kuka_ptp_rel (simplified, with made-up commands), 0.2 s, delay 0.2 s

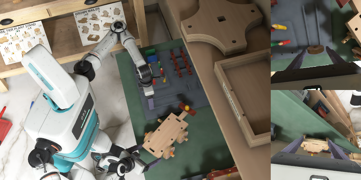R joints 82 43 -107 123 -137 30 -142, 420 21 56, 32 69 -65, -91 43 0, 110. L joints 90 79 -97 130 -95 85 80, 333 325 60, 1 0 -100, 50 -87 0, 92. Torso joints 286. Base. Camera 735 -601 1587, -27 52 -81, 95 30 -12

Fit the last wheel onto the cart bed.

R: GRIP(99.7)
L: PTP_REL {A1 -0.25, A2 -0.05, A3 -0.15, A4 -0.04, A5 -0.29, A6 -0.28, A7 0.05}
